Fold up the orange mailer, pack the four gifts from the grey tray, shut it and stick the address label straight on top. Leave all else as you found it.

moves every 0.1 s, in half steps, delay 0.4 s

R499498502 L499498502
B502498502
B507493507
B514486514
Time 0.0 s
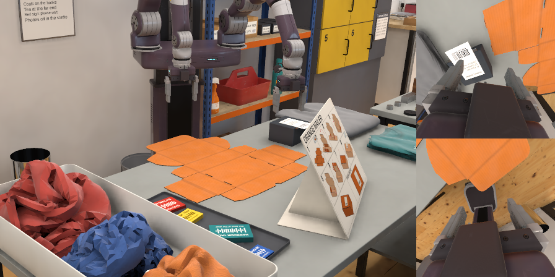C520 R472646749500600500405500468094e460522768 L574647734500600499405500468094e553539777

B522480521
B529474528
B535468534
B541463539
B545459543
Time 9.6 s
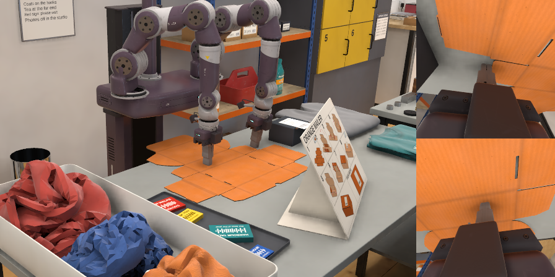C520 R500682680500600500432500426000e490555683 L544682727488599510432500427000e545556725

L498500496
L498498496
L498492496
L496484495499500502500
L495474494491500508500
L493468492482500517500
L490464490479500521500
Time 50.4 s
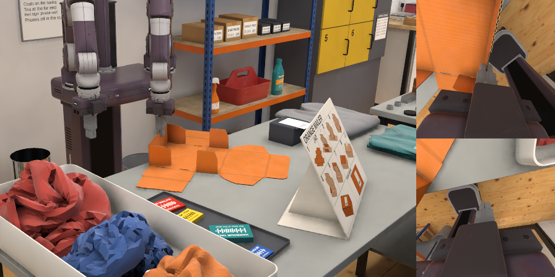C520 R408648647500600500431500428000e396533684 L458667710501600498403502524003e455545737

L524498501503530500500
L528500496503528500500
L530500493503524500500
L532500492503522500500
L530498490500520500500
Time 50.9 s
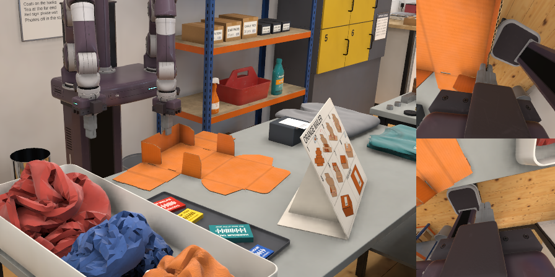C520 R408648647500600500431500428000e396533684 L464667712501600498416502554003e458544738

L522498491500514500500
L510498497501506498500
L503500502501502498500
L500500503
hold
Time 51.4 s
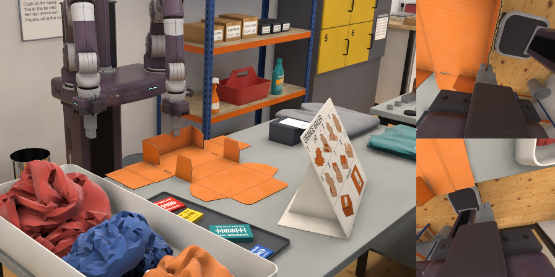C520 R408648647500600500431500428000e396533684 L471667709500600498428502570003e463545737

R510498500500492500540 L502498501
R531500496500476500540 L503498500
R560502491500456500540 L505498496
R591506487500432500540 L506500495
R613506481498414499540
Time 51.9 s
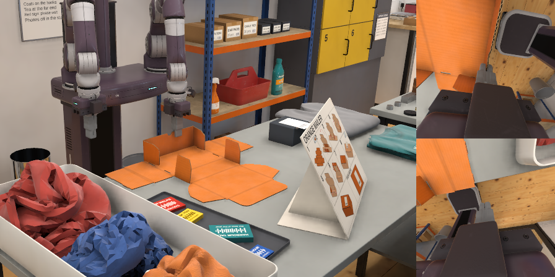C520 R408648647500600500432500427000e396533684 L472667709501600498429502570003e463546737

R624508479498406499540 L503500502
R627508479500404497540
R627508479500402497540 L500502503
R626508483500406497531 L499504502
R625512495500416497500 L500504503
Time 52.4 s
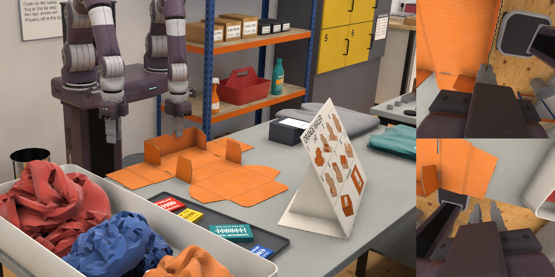C520 R433650642499600500490500400040e410539680 L473667708501600498429502571003e464546737

R617518512500434497500 L499504504
R604524535500458497500
R585524547500480497500
R562520545
R538512532498498499500
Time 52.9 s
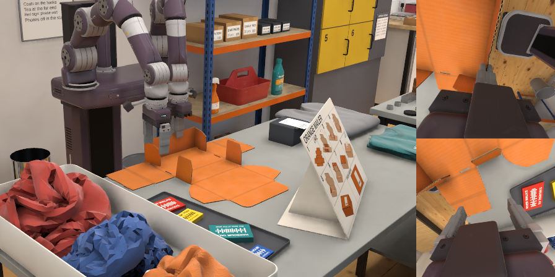C520 R466654639499600500564501423094e429552677 L473667708501600498429502571003e464546737

R515506517
R504500505500500497500
hold
hold
hold
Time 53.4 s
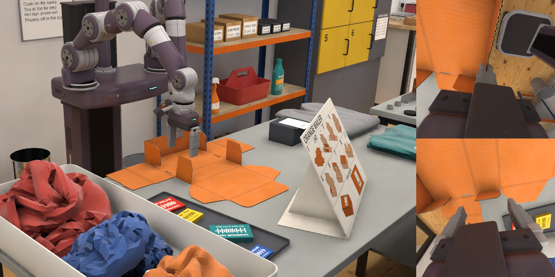C520 R480658648499600500571501429094e437557681 L473667708501600498429503571003e464546736

R503516500 L500506503
R507534498 L500510503
R506552499
R503562500
R499558502
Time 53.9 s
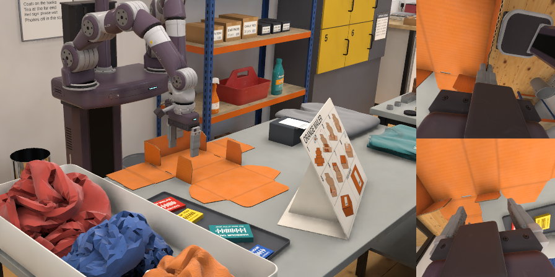C520 R480660647500600500571500429094e438558681 L473667708502600498429503571003e464546736

R496544505
R491522511
R484504518
R485488516
R486480515 L502510501
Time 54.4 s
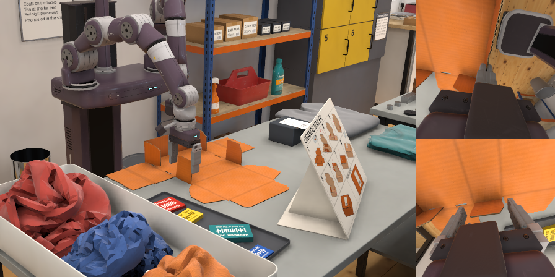C520 R481674647500600500571500429094e441568678 L473667708501600498429502571003e464546736

R485474516
R480470520 L503510500
R476470525
R472472529
R469476534
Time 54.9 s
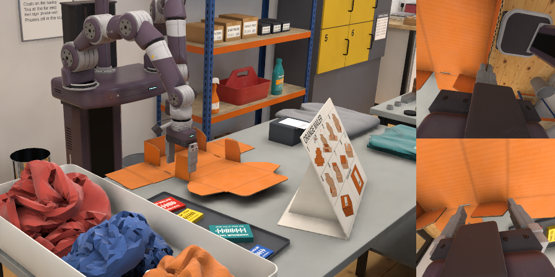C520 R478671650501600499571499429094e439563680 L473667708501600499430501571003e464547736

R466480537
R464484538
R465490536
R466496534
R467502533
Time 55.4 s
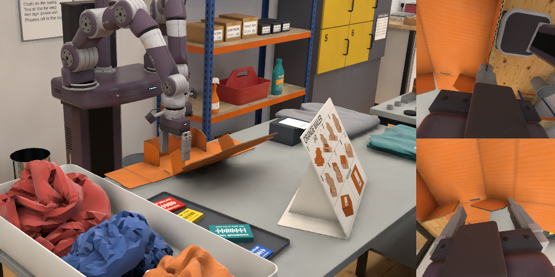C520 R472664657501600499570498429094e435553685 L473667708501600499430501572003e465547736

R468506531
R471508528
R479510521
R486510515
R494510508504500505500
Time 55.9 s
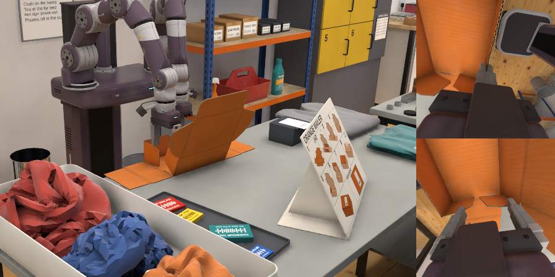C520 R464663665502600498571498429094e431548689 L473667708501600499430501572003e465547736

R496510505505500506500
hold
hold
R499510502505500504500
hold
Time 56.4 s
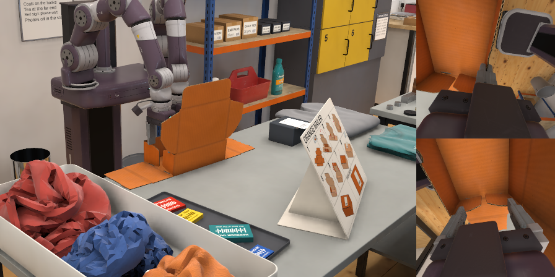C520 R461663667500600499570499429094e430547690 L473667708501600499430502572003e465547736

hold
R496512505
R495512506
R495512506
R495514506
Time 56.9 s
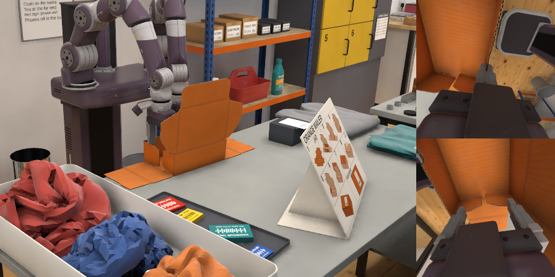C520 R461663667500600499570499429093e430547689 L473667708501600499430502572003e465547736

hold
R495512506
hold
hold
R496516505503502502500
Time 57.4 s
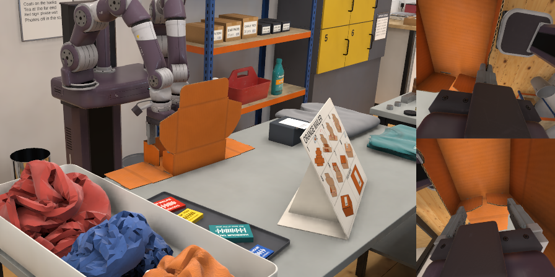C520 R461664668501600499570499429093e430547690 L473667708501600499430502572003e464547736

R496518505502504501500
R495520504
hold
hold
L501500498500500500500
hold
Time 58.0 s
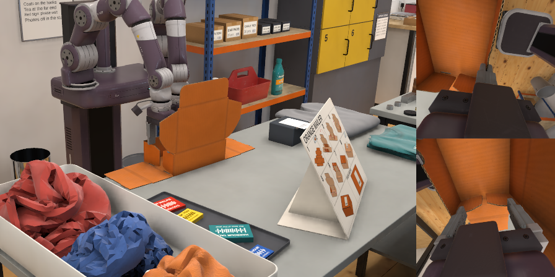C520 R461664668501600499569499428093e430547690 L473667708501600499430502572003e465547736

hold
hold
L501500498500498500510
hold
hold
hold
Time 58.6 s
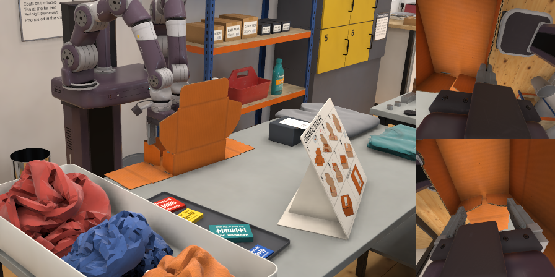C520 R461664668501600499569499428093e430547690 L473667708501600499431501572003e464547736

L500494500
L500478500500496500500
L508464503500488500500
L523454513500470500500
L544458521500446500500
L565474527502422501500
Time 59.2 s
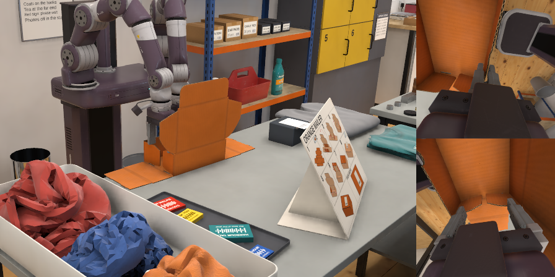C520 R461664668501600499569499428093e430547690 L473667708501600499430501572013e465547736

L576490533502408501500
L580496534503404500500
L582498535503404500500
L583498536502404501500
L584502539500408500500
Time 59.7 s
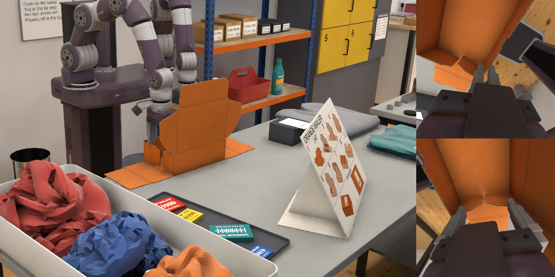C520 R461664668501600499569499428093e430547690 L482657712501600498408501540013e468540744

L586512543501424498500
L589522545501444498500
L586534549501464498500
L582542548501482498500
L579546548
